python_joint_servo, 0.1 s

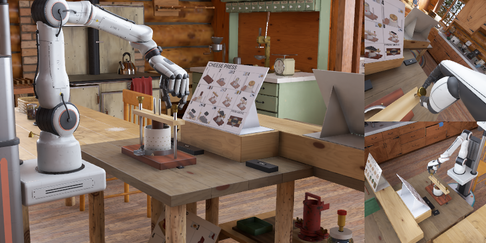R joints -10 -8 116 -62 78 68, 524 -43 248, 1 -1 -100, 43 -90 1, 10, tips 15 45 175, 22 88 178, 10 65 89, -15 61 80, -31 59 72. Torso joints 453. Base. Camera -691 -1715 567, 59 79 -18, 80 -60 0
arm.servo_j([-0.180, -0.140, 2.030, -1.084, 1.362, 1.184])
arm.gripper.move(0.010)
arm.move_thumb(0.015, 0.045, 0.175)
arm.move_index(0.022, 0.088, 0.178)
arm.move_middle(0.010, 0.065, 0.089)
arm.move_ring(-0.015, 0.061, 0.080)
arm.move_little(-0.031, 0.059, 0.072)
torso.move(0.453)
base.move(0.000, 0.000, 0.000)

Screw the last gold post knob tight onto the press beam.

arm.servo_j([-0.182, -0.133, 2.020, -1.080, 1.369, 1.186])
arm.gripper.move(0.011)
arm.move_thumb(0.015, 0.043, 0.175)
arm.move_index(0.022, 0.089, 0.178)
arm.move_ring(-0.015, 0.061, 0.079)
arm.move_little(-0.030, 0.059, 0.073)
